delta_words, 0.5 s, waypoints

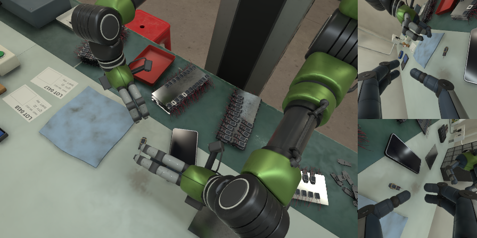R -48 518 327, 47 59 -66, 20 -79 -57, 24, tips 0 -21 129, 12 20 131, -12 20 130. L -7 478 206, -76 37 54, 50 85 12, 22, tips 0 -5 137, 12 -44 147, -12 -44 147. Camera 621, 7 84 54, 100 -9 0

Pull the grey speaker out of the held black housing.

R down 10 away 1 tipaway 2 ccw 19 tipleft 16 open 1t500500501i500500500m500499501 L down 6 near 1 tipnear 11 cw 22 tipleft 7 open 1t500500500i500500500m500500500
